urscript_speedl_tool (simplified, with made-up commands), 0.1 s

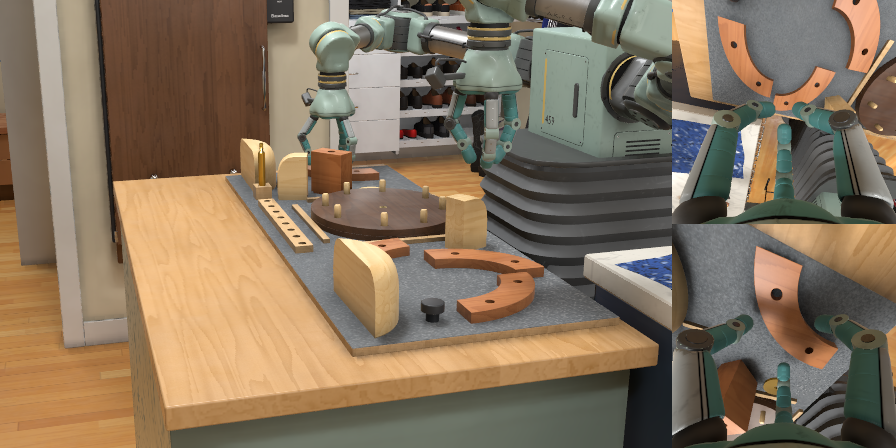R -9 424 1962, 0 100 0, 99 0 15, 78, tips 0 -47 147, 40 24 146, -40 23 147. L 209 278 1307, 0 100 1, -87 0 49, 24, tips 0 20 147, 17 -10 147, -17 -9 147. Base. Camera 479, 0 28 96, 100 0 0

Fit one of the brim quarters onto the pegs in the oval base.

right: speedl(in_tool([-0.003, 0.000, 0.042, -0.01, 0.01, 0.09]), a=5)
right: rq_move(116)
right: set_thumb([0.000, 0.000, 0.000])
right: set_index([0.000, 0.000, 0.000])
right: set_middle([0.000, 0.000, 0.000])
left: speedl(in_tool([0.000, 0.000, 0.000, 0.00, 0.00, 0.00]), a=5)
left: rq_move(212)
left: set_thumb([0.000, 0.000, 0.000])
left: set_index([0.000, 0.000, 0.000])
left: set_middle([0.000, 0.000, 0.000])
set_base([0.000, 0.000, 0.00])
